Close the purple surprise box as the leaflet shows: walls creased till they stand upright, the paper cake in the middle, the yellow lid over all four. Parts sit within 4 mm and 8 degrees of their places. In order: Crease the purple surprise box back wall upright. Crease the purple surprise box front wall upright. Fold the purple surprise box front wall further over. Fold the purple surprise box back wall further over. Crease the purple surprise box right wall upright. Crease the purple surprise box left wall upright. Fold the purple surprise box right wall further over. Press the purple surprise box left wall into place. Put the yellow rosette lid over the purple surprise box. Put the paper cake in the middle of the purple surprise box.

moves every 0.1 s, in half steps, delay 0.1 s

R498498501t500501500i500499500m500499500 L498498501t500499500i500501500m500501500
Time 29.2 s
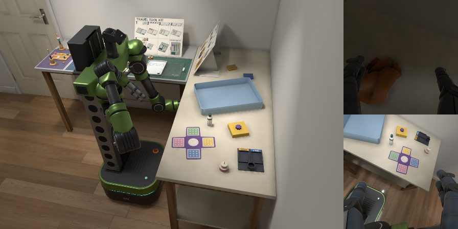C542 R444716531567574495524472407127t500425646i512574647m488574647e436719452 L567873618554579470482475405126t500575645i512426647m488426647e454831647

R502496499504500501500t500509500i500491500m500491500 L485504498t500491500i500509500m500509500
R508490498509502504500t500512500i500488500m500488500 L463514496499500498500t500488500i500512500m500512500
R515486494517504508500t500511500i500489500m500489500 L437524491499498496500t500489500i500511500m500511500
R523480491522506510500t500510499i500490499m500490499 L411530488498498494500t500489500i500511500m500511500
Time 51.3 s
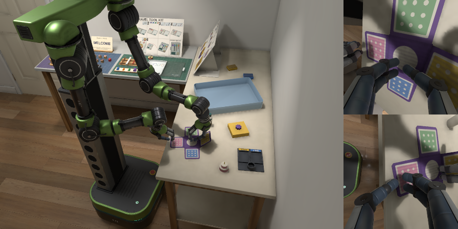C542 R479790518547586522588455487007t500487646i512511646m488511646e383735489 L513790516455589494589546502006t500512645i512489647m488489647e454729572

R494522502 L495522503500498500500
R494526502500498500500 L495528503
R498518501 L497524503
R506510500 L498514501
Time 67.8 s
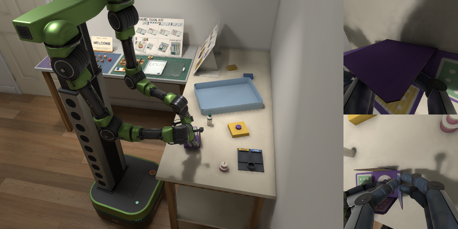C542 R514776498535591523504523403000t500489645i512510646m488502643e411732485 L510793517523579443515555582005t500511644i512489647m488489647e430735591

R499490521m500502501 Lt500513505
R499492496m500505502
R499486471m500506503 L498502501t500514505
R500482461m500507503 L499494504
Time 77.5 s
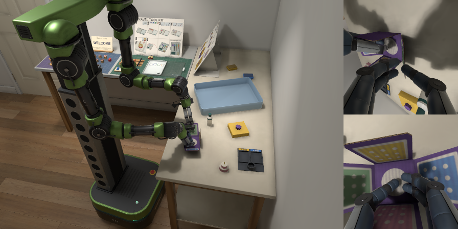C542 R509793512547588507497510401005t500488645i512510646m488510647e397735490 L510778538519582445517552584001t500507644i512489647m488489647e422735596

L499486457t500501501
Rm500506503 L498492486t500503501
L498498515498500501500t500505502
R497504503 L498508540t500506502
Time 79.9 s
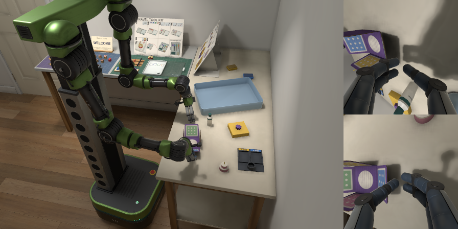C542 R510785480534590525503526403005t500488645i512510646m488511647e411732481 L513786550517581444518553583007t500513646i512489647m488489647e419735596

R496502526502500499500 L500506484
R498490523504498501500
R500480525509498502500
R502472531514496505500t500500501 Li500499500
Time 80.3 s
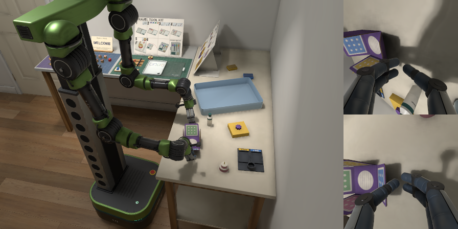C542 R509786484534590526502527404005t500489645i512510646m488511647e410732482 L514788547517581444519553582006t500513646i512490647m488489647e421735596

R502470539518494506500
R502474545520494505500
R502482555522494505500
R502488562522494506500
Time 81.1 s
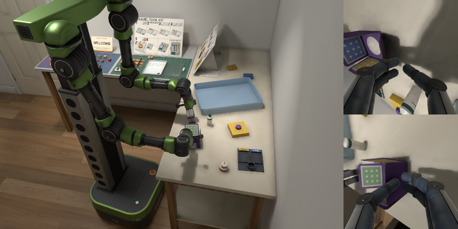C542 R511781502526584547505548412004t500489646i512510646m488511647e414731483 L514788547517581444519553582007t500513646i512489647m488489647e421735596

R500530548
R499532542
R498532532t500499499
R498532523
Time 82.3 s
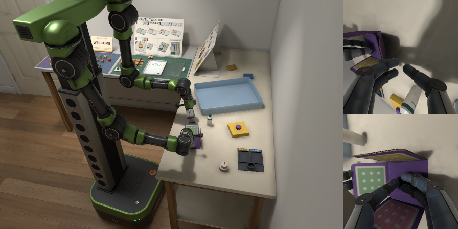C542 R511792514526583550506550414003t500488646i512510646m488507645e416731485 L514788547517581444519553582007t500513646i512489647m488489647e421735596

R498466484m500505502
R498462478m500502501
R497464472m500500499
R497464466
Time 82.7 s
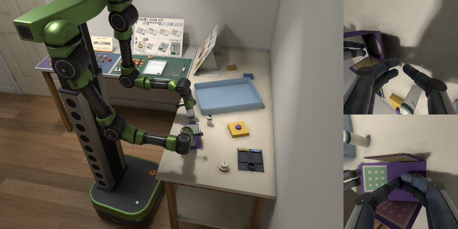C542 R511787512526583549506550413006t500488646i512510646m488511647e415731485 L514788547517581444519553582007t500513646i512489647m488489647e421735596

R497472457
R498484453m500499500
R497506451498500499500
R496528453496502499500
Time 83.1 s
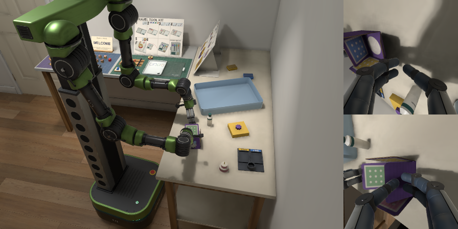C542 R511783504526583550506550414005t500488646i512510646m488510646e415731483 L514788547517581444519553582007t500513646i512489647m488489647e421735596

R497546466496502499500 L497498497
R497548482 L498498492
R498536494 L497492488499500498500
R498522499 L498484484
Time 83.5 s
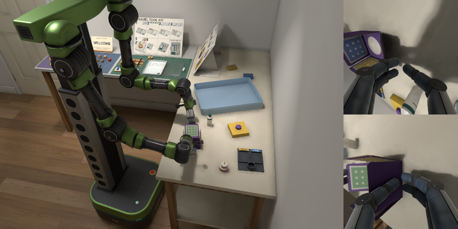C542 R510790499527584548505548413005t500488646i512510646m488510646e416730481 L514788546517581444519553583007t500513646i512489647m488489647e421735596

L496474478498498499500
L496468470497498497500
L496468462497496497500
R498498499 L496470453497496497500
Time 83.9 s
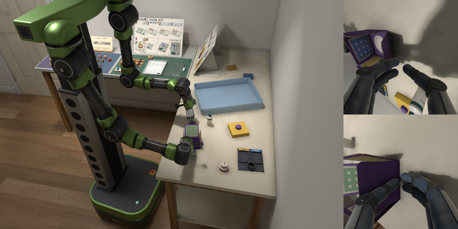C542 R510792499527584548505548412005t500489646i512510646m488510646e417730481 L513784542518580443519554582007t500513646i512489647m488489647e421735596

L496476445497496497500
L496484437497496497500
L494496431497496497500
L494504429497498497500
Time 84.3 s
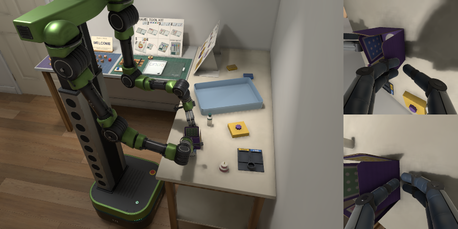C542 R510792498527584548505548412005t500489646i512510646m488510646e417730481 L513780533522579443518555582007t500513646i512489647m488489647e424735595

L495514435499498496500
L497522441
L497530451
L497534457
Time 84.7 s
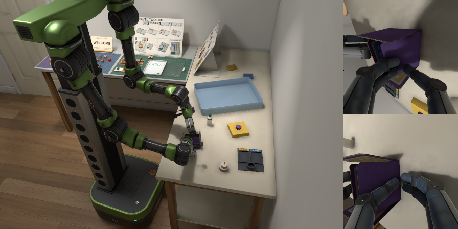C542 R510792498527584548505548412005t500489646i512510646m488510646e417730481 L513783521524578443518555582007t500513646i512489647m488489647e428735593

L496538468
L498538476
L497536482
L499532488
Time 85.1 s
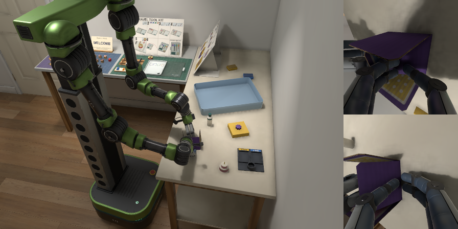C542 R510792498527584548505548412005t500489646i512510646m488510646e417730481 L512789515524578442518555582007t500512646i512489647m488489647e431735590

L498520494
hold
R500500500
Rt500499500 L496502499t500503501
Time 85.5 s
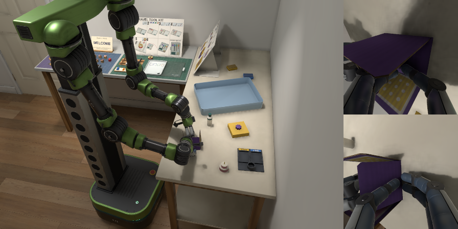C542 R510792498527584548505548412003t500490645i512510646m488510646e417730481 L512792515524578442518555582004t500510645i512489647m488489647e431735590

L497490503t500504501
L498476509t500505501
R498498501 L498464517t500504501
L498456525t500501500
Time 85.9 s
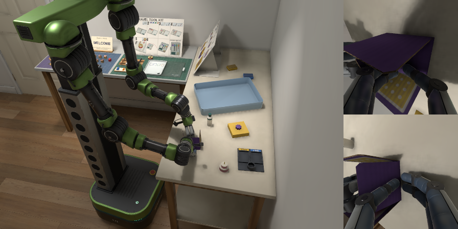C542 R511792498527584548505548413004t500489645i512510646m488510646e417730481 L512790515524578442518555582007t500513645i512489647m488489647e431735590

R498496499 L497456536t500499500
R497492495 L500456546
R497480482 L501462560
R497472474 L502470570501502502500
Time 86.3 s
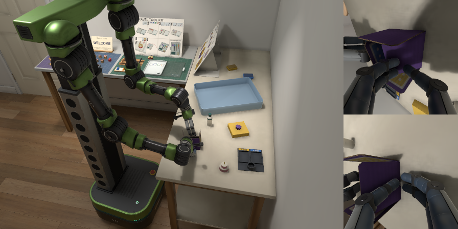C542 R510791497527584548505548412004t500489645i512510646m488510646e417730481 L512783521524578442518555582007t500513645i512489647m488489647e429735592

R498474478 L501482574501502504500
L502492570501504504500
R499494496 L500500548
L500500525
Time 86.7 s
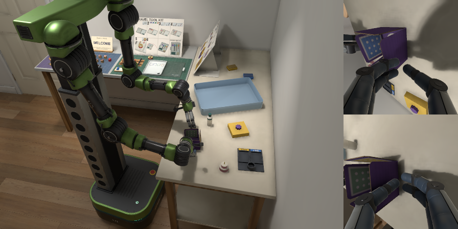C542 R510788494527584548505548412004t500489645i512510646m488510646e416730480 L513780534521579442518555582007t500513645i512489647m488489647e424735595

hold
hold
hold
R501494496498502501500 L510480499498490501500
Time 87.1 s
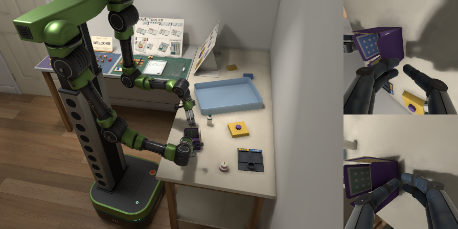C542 R510788494527584548505548412004t500489645i512510646m488510646e417730480 L513780535521579442518555582007t500513645i512489647m488489647e423735596

R504490491497506503500 L524462496492480500500
R509490487493508504500 L543446489484466500500
R510492485493510506500t500496500i500505500m500505500 L558444483477456498500t500504500i500496500m500495500
R514492484492510508500t500487500i500513500m500513500 L571446477472446497500t500512500i500487500m500487500
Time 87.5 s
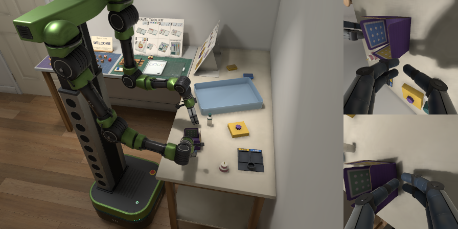C542 R511787493527585545502546411004t500489645i512510646m488510646e417730480 L517775535527576441510558581007t500513645i512489647m488489647e425735594

R516492483490512511500t500480500i500520500m500520500 L574452476468442496500t500520500i500479500m500480500
R520492482489514511500t500484500 L577458478466440497500t500525500i500477500m500477500
R520492482489516511500 L574464483466440497500t500527500i500473500m500473500
R522492480487518514500 L573472487465440499500t500528500i500472500m500471500
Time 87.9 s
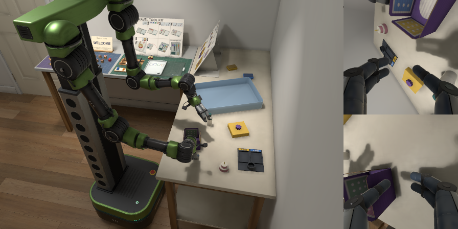C542 R515786489524589538492541409041t500470646i512528646m488528646e418729479 L532765530551564442483574565051t500535646i512467647m488468647e431735591

R523492477487520514500 L570480490463440500500t500526500i500474500m500470500
R527490476487522514500 L569486496461442500500t500519499i500480499
R529486476487522514500 L566494499461442500500i500488499m500489499
R531484477487522514500 L564500506459442502500
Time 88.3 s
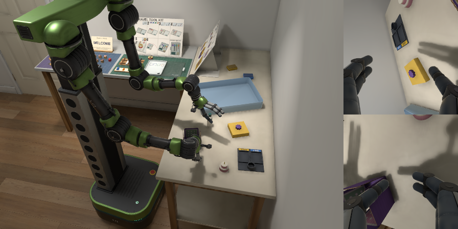C542 R519785485520594528478533408045t500469646i512530646m488530646e421728479 L545762528570552451464585538111t500565646i512438647m488436647e436735588

R531484477487522512500 L561506511460444504500
R533482477487522512500 L558510516458444505500
R531482477487522512500 L555516519458446507500
R534478479487524512500 L551518520457446509500
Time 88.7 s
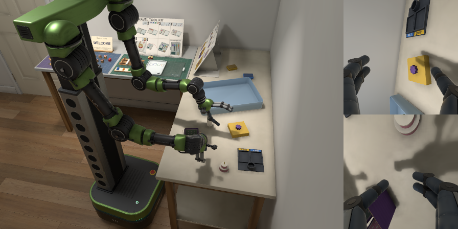C542 R525782480516597519463523410045t500469646i512530646m488530646e426726479 L557763530583543466454589502116t500567645i512434647m488434647e440734587

R534478481486524510500 L549518522457446511500
R538478480486524510500 L548520525456446514500
R539478482488524509500 L545518523457448516500
R539478482488526509500 L543518522457448518500
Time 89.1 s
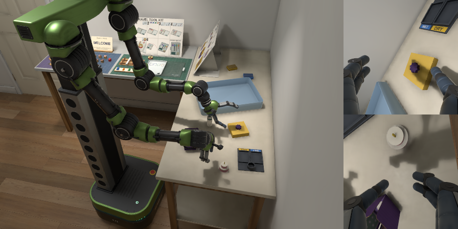C542 R530779477511599510451514414045t500469646i512530646m488530646e431724478 L565766534588543481453583468116t500567645i512434647m488434647e445733585

R539478483487526507500 L539516521458448519500
R540478485487526506500 L536514519458450521500
R540478487489526505500 L531512515458450521500
R538478488488524503500 L528512511459450523500
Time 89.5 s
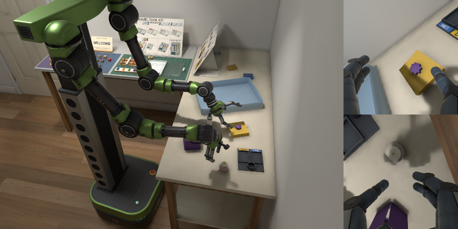C542 R538775473506600501436505423045t500469646i512530646m488530646e438720478 L573770538586552498461562432116t500567645i512434647m488434647e451732584

R537480490488524503500 L525512508459450523500
R533484491490522503500 L521512503457452526500
R533486491490522503500 L518510497457452526500
R527490493492518500500 L514510492457452526500
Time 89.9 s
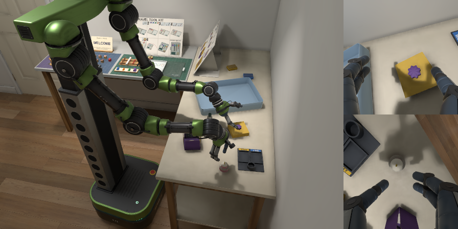C542 R545773471503600494426498433045t500469646i512530646m488530646e444716479 L578773539576565508478537410116t500567645i512434647m488434647e457730582

R523494494492516500500 L509512487460454527500
R517500493494514500500 L507514486461456525500
R515504494494512502500 L504514484464462522500
R509508494494510502500 L502516485472468518500
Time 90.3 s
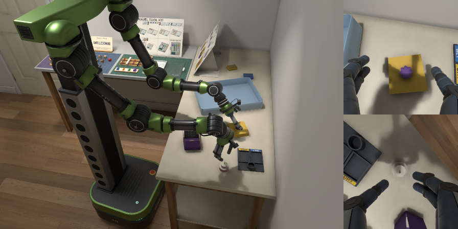C542 R549772469502599489420495441045t500469646i512530646m488530646e448713480 L579776537561578510501512401116t500567645i512434647m488434647e463727580

R505510495 L499518488479476514500
R499506496498504501500 L498514492486486508500
R498502499
hold
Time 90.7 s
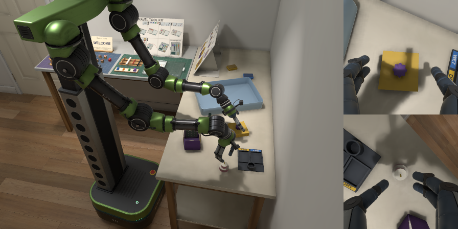C542 R550774469501599487418493444045t500469646i512530646m488530646e450712480 L580779535554584508513501401116t500567645i512434647m488434647e466726579

hold
hold
hold
R498520501 L496520499502500499500
R498542499 L494540500t500499500i500501500
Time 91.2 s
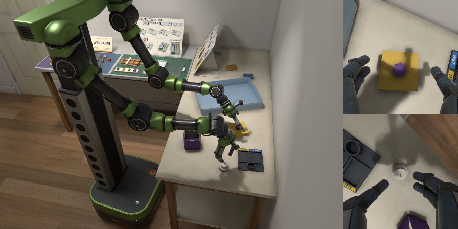C542 R550774469500599487417493444045t500469646i512530646m488530646e450712480 L580779535554584507514500401116t500567645i512434647m488434647e466726579

R496558499t500504500i500497500m500497500 L494556500m500501500
R496558499 L496556499t500496500i500504500m500504500
R496550501500500500500i500498500m500498500 L496548501t500499500i500501500m500500499
R498536501t500506498i500495499m500495499 L496538501t500495501i500504501m500502501
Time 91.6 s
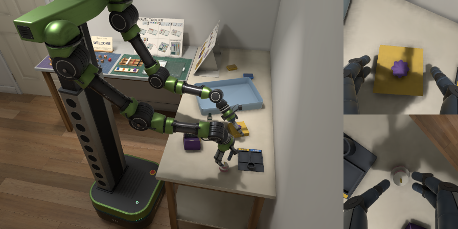C542 R550782468500599487417493444041t500471646i512528646m488529646e451710480 L579787535554584508514500401113t500565645i512436647m488435647e466726578

R498522501t500505500i500493500m500493500 L496524501t500496500i500503500m500503500
R498512501i500490500m500490500 L498512501t500490500i500511500m500512500
Rt500503501i500496501m500496501 Lt500498500i500501500m500502500
Rt500504500i500496500m500496500 Lt500494501i500504501m500504501
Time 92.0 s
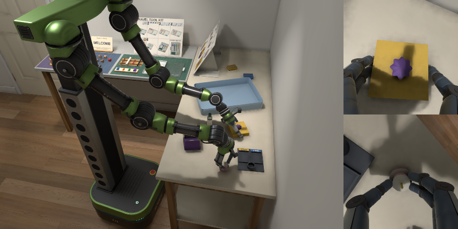C542 R550788468500599487418493444028t500476645i512521646m488521646e453709479 L579793535554584508514500401098t500558646i512443647m488443647e467725578

Rt500502499i500500499m500499499 L498498499t500501500i500499500m500504500
Rt500505498i500497498m500496498 Li500499500m500503500
Rt500508497i500494498m500494498 Lt500501499m500498499
L498498501t500495500i500502500m500498500
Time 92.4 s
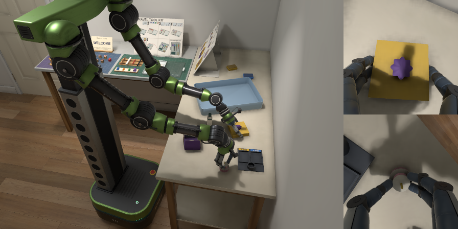C542 R550788468500599487418493444026t500478645i512520646m488521646e453709479 L579793535554584508514500401098t500558646i512442647m488444647e467725578

Lt500491501i500506501m500503501
Rm500494498 Lt500490501i500508501m500507501
hold
R496496501 Lt500492500i500508500m500507500
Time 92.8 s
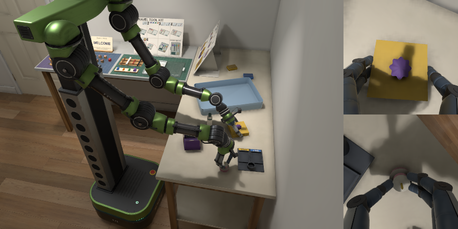C542 R550788468500599487417493444025t500479645i512519646m488520646e453709479 L579793535554584508514500401094t500554646i512443647m488443647e467725578

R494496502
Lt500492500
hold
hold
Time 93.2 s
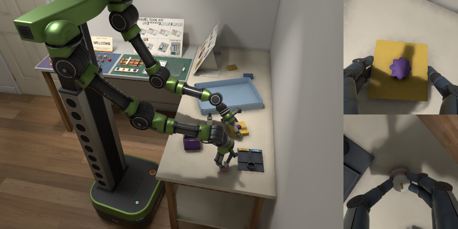C542 R550788469500599487417493444025t500479645i512519646m488520646e452709479 L579793535554584508514500401093t500554645i512444647m488444647e467725578

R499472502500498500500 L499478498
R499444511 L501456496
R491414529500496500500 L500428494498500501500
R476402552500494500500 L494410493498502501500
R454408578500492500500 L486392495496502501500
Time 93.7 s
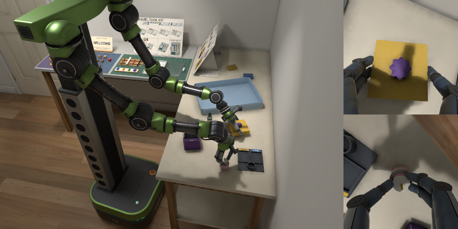C542 R550780470500599487418493443024t500479645i512519646m488520646e450711480 L579787535554584508514500401093t500554645i512444647m488444647e467726578

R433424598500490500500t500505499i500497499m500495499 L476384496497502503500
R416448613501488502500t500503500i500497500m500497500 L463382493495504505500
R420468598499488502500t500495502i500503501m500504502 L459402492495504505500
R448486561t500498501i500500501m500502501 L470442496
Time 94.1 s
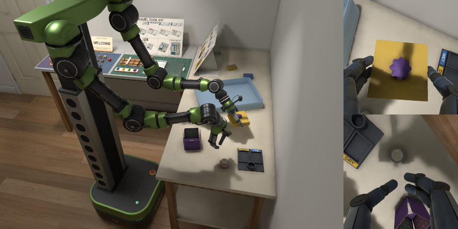C542 R541767486502599487422493438011t500486643i512514645m488514644e440720487 L576768534553585505512498401093t500554645i512444647m488444647e463727579

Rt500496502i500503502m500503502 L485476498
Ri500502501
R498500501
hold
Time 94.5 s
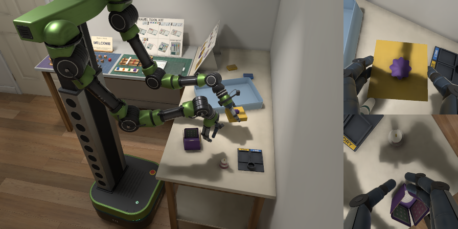C542 R534765494501599486424492436018t500482645i512516646m488517646e435723490 L572761533551586503511497401093t500554645i512444647m488444647e462728580

hold
R511502487502512501500t500498500i500502500m500502500
R527508470505524503500t500490500i500511500m500510500
R548514446507542504500t500487500i500513500m500513500
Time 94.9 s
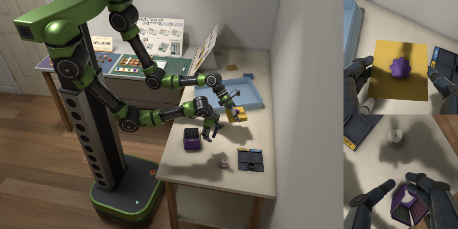C542 R535765493501599487423492437020t500481645i512517646m488518647e435722490 L572761533551586503511497401093t500554645i512444647m488444647e462728580

R560518430509552504500
R563520424511556503500
R557524425511554501500
R541528437508544500500
